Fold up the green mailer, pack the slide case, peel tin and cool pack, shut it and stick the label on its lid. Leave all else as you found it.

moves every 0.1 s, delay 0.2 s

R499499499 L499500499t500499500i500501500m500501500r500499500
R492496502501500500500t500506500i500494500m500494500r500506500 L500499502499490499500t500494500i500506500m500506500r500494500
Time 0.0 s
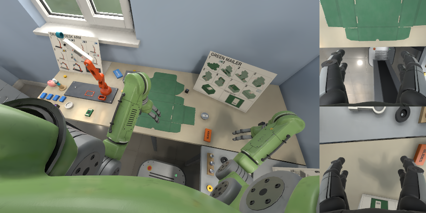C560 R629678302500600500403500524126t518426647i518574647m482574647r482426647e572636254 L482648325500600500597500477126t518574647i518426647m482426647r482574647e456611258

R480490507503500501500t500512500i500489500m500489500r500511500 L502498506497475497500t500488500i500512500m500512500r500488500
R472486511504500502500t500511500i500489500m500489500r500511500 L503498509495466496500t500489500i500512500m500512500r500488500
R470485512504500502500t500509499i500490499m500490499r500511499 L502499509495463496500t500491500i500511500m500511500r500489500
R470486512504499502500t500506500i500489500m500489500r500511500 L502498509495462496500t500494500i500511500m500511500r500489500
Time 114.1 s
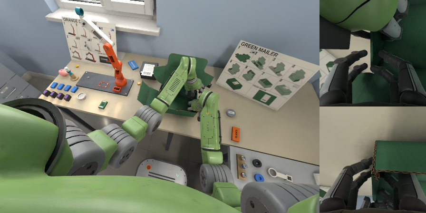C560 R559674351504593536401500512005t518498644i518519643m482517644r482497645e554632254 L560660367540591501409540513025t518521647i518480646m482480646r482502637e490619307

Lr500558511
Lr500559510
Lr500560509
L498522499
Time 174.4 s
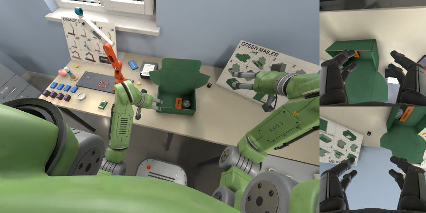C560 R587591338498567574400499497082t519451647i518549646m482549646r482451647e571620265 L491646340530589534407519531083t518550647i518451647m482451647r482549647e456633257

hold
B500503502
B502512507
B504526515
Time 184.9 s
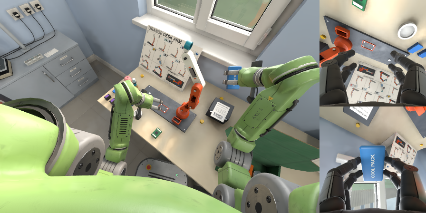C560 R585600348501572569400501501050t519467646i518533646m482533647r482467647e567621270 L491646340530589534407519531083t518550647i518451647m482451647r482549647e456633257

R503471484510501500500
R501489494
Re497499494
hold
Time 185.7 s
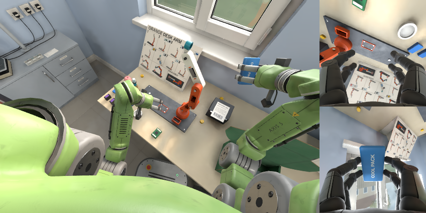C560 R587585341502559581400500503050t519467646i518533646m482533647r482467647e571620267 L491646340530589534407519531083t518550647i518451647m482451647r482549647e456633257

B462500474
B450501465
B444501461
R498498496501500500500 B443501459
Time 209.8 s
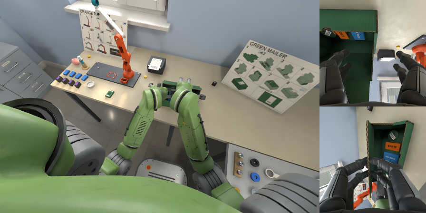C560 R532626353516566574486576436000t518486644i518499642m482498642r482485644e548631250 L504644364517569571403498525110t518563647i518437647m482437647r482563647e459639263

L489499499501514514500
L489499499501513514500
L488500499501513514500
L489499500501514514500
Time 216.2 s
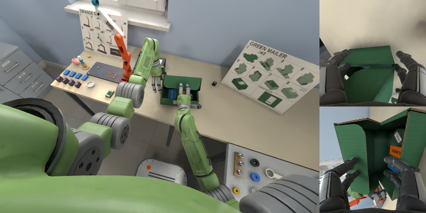C560 R536646362510539592496592462061t518459646i518536645m482537645r482457646e555637233 L504662388522595479531513594110t518563647i518437647m482434646r482562647e473604326

R496479466482500502500t500504500r500511500 Lm500522503
R497469477482500502500t500507499i500491499m500491499 Lm500522503r500495501
R499460492482500502500t500508499i500489499m500489498r500510500 Lm500523504r500496501
R501457510483500502500t500509499i500489498m500488498r500509499
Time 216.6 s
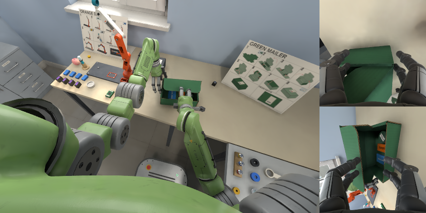C560 R534641348509560579493580440052t518465647i518533646m482534647r482458646e556633232 L504662388522595479532513594110t518563647i518437647m482434646r482560647e473604327

R502459523484500502500t500497501i500506501m500505501r500502500 Lm500524504
R503464534485500502500 Lr500496501
R504470538487500501500 Lr500497500
R504481526492500501500 Lm500525504
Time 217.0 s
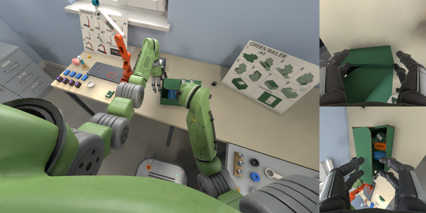C560 R534625350507577563492563423035t518473646i518524645m482524645r482469646e549622252 L504662388522595479532513594110t518563647i518437647m482435646r482561647e473604327

R502492510 Lr500498500
Lm500527504
Lr500499500
Lm500527503r500499500
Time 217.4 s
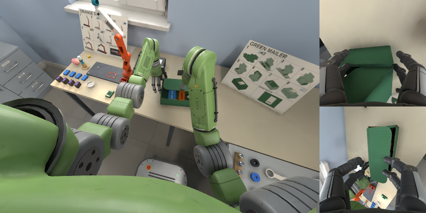C560 R535617360506585552491553415049t518467647i518533647m482532647r482468646e546611268 L504662388522595479532514594110t518563647i518437647m482434646r482560647e473604326

R501501500 Lm500527503r500499500
R502508502499500500500
R502522505498500500500
R502531507497500500500 Lm500527504r500499501
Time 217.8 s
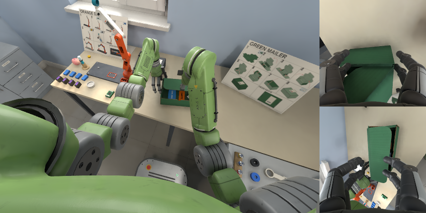C560 R535616360506585553491553416049t518467647i518533647m482533647r482468646e546611268 L504662388522595479532514594110t518563647i518437647m482436646r482562646e473604326

R502531506 Lm500528504
R501528505
R501527503
R501526504 Lr500499500
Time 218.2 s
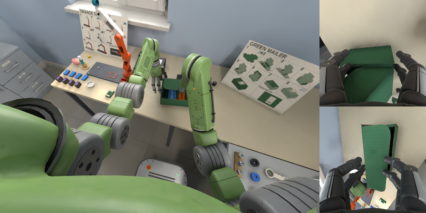C560 R536627362506587550491550414049t518467647i518533647m482533647r482467646e547615268 L504662388522595478532514594110t518563647i518437647m482436646r482563647e473604326

R501525507m500501500
R502526509 Lm500529503
R502525510
R502523508
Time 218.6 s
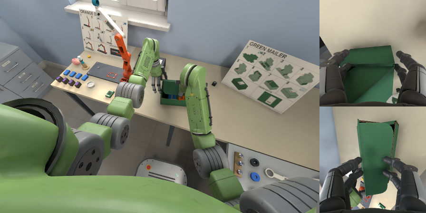C560 R536638364506587550491550414050t518467647i518533647m482534647r482467646e547620267 L504662388522595479532514594110t518563647i518437647m482436646r482563647e473604327

R501520503
R501519499m500499500
R500519497m500498500
R500517497i500498500 Lm500529503
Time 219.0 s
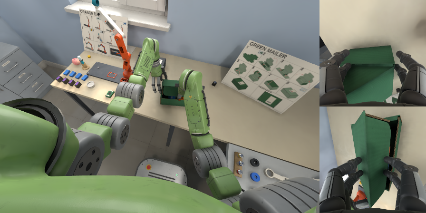C560 R536648367506587550491550414051t518467647i518534646m482534647r482467646e548623267 L504662388522595478532514594110t518563647i518437647m482436646r482563647e473604327

hold
Ri500496500m500496500r500501501 Lm500529503r500498500
Rt500501499m500495499
Ri500495500
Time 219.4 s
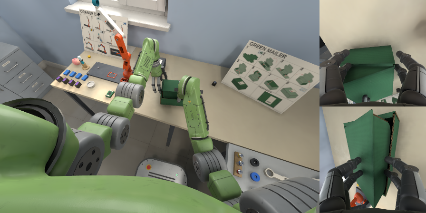C560 R536653366506586550491551414053t518466647i518535647m482536647r482466646e548626264 L504662388522595478532514594110t518563647i518437647m482437646r482563647e473604327

R501503497498500500500m500494499 Lm500530503
R501503489495500501500i500495499
R500505484492499501500t500502500i500495499m500495499 L500507500505497501500
R500506483491499501500t500503500r500504499 L496499501505491501500r500499500
R499510485491499501500t500504500i500501500m500501500r500505499 L492488502506489501500r500501500
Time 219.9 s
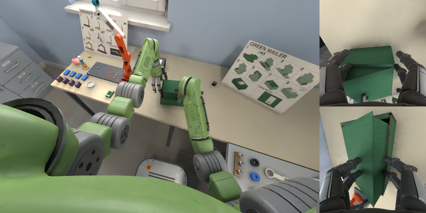C560 R536654363505588547491547412051t518465646i518532647m482531646r482464647e548626263 L504662388522595478532514594110t518563647i518437647m482437646r482562646e473603327

R499512491493500501500i500503500m500503501r500506499 L488477501508490500500m500522502r500501500
R500513496495500500500 L484467499510494499500m500496500
R500512498496500500500r500506499 L481461497511497498500m500478498
R500510498497500500500t500500501 L484467496510499498500m500475497
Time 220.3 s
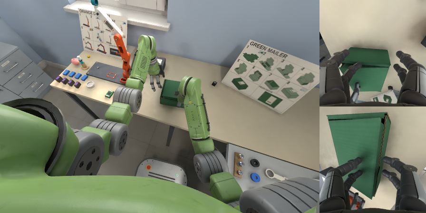C560 R535658357503593537491537408048t518468646i518532646m482532646r482465647e548625262 L500655388524596488519507598110t518563647i518437647m482464650r482563646e470606321

R500506499t500499501 L491482498m500482497
Rt500498500r500505500 Lm500491498
Rr500505500 Lm500496499
hold
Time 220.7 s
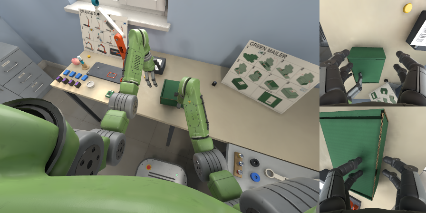C560 R536661358504594534491535407049t518468647i518533646m482533647r482467646e548625264 L495645388527596499518496598110t518563647i518437647m482440647r482563646e467608316

hold
R501490499t500502500i500498500m500498500r500505500 L498499509508500501500t500497500i500501500m500502500r500497500
R504480501498500500500t500505500i500496500m500495500 L496498520516500502500t500491500i500507500m500508500r500492500
R514476507496501500500r500505500 L496498525520499502500t500488500i500511500m500512500r500487500
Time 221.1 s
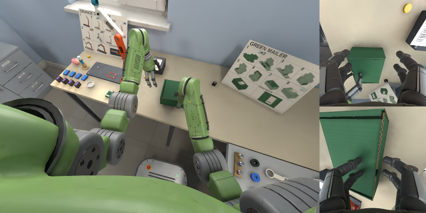C560 R536661357503594534491535407050t518467647i518533646m482533647r482468646e548625263 L495645389526597500518496598110t518563647i518437647m482438647r482563646e466607316

R525480512493502501500t500505500i500496500m500495500r500504500 L496498525520499502500t500490500i500511500m500512500r500487500
R533483515492503501500t500505500i500496500m500495500r500504500 L495501524520499502500t500494500i500511500m500512500r500487500
R536486517491503501500t500505500i500496500m500495500r500504500 L495504524521499502500t500496500i500511500m500512500r500487500
R537488517491503501500t500505500i500496500m500495500r500504500 L495508523521499502500t500496500i500511500m500512500r500488500
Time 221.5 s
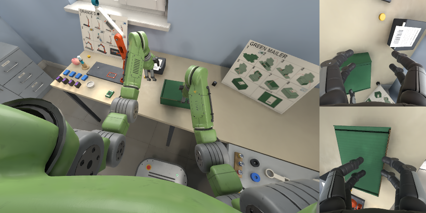C560 R543652361503596528489528405040t518472647i518529646m482527647r482474646e549620270 L493644400523594526518470594087t518551647i518448647m482450647r482550646e466613314

R536489517491503501500t500505500i500496500m500495500r500504500 L494511522521500502500t500494500i500511500m500512500r500488500
R536489517491502501500t500505500i500496500m500495500r500504500 L494514523521500502500t500492500i500511500m500511500r500494500
R537489517491503501500t500505500i500496500m500495500r500504500 L495517523520499501500t500491500i500510500m500505500r500495500
R537489517491503501500t500505500i500496500m500495500r500504500 L497521520515499501500t500490500i500505500m500504500r500496500
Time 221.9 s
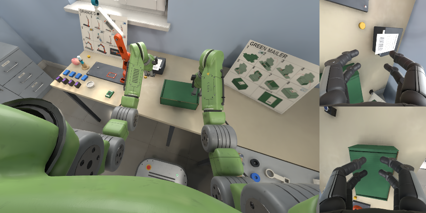C560 R558648368502599514484514402029t518479647i518524646m482522647r482479646e554610284 L490648411520583552519445581069t518545647i518461647m482464647r482536646e465621308

R534489515492503501500t500505500i500496500m500495500r500504500 L499523515509499500500t500497500r500499500
R521492509495502501500t500505500i500496500m500495500r500504500 L501515508505500500500t500494499i500511498m500512498r500489498
R507497502t500505500i500496500m500495500r500504500 L500505502t500497500i500502500m500501500r500498500
Rt500504500i500496500m500495500r500504500 Lt500495500
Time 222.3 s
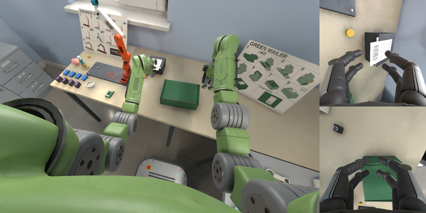C560 R573644375500600500480500402019t518485647i518520646m482516647r482483646e561597298 L489657419519573566519432571053t518536647i518467647m482469647r482532646e465627304

Ri500496500r500504500 L499499498t500494499i500505499m500504499r500495499
Ri500496500r500504500 Lt500498500i500498500m500498500r500502500
Ri500496500
Ri500496500 L501500501r500504501
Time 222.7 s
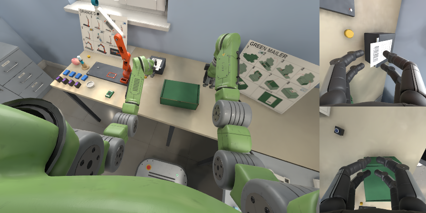C560 R573643375500600500480500402010t518490647i518515646m482511647r482488646e562595300 L489657420519572567519431569041t518530646i518473646m482473646r482527646e465628303

R500500500t500502499i500498499m500497498r500502499 L501500501i500498500
Rt500506497i500494497m500492496r500507497
Rt500500501i500498500m500500501r500500501
Rt500498501m500502501
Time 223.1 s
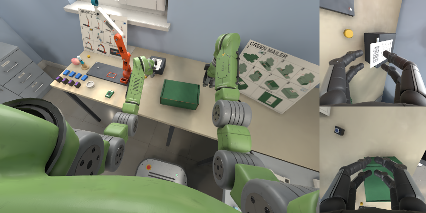C560 R573644375500600500480500402004t518491646i518511646m482509646r482490646e562595300 L489657420519572567519431570045t518531647i518470647m482470646r482530646e465628303

Ri500501502r500498501
Rr500499500 L501503503t500495500i500505500m500504500r500495500
Re500494501 L503510510e503500511
L505512513t500495500i500505500m500505500
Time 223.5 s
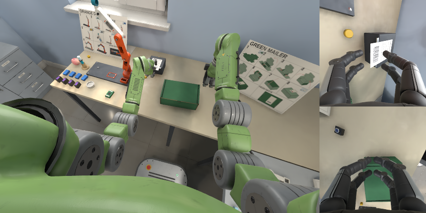C560 R573644375500600500480500402004t518490647i518510646m482509646r482490647e562595300 L489657420519572567519431569045t518531647i518470647m482470646r482530646e465628304

L504509510t500495500i500505500m500504500r500495500
L502504505t500495500i500505500m500504500r500495500
Lt500495500i500505500m500504500
Lt500495500i500505500m500504500r500495500
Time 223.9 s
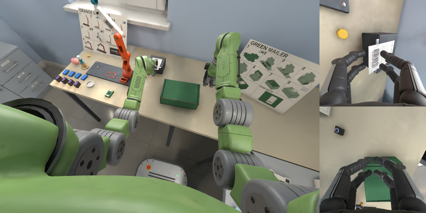C560 R573643375500600500480500402004t518490647i518510647m482509646r482490647e562593299 L491661425519572567519431570032t518524647i518476646m482475646r482524646e466626307

Lt500495500i500505500m500504500r500495500
Lt500495500i500505500m500504500
L500498499t500495500i500505500m500504500r500495500
Lt500495500i500505500m500504500r500495500
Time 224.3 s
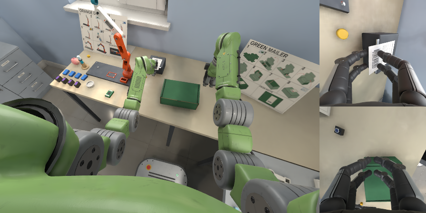C560 R573643375500600500480500402004t518490647i518510647m482509646r482490647e562593299 L491661426519572567519431569020t518517647i518482647m482480646r482519646e466626308

L500497499t500495500i500505500m500504500
Lt500495500i500505500m500504500r500495500
L500497499t500501500i500505500m500504500r500495500
Lt500502500i500505500m500504500r500495500
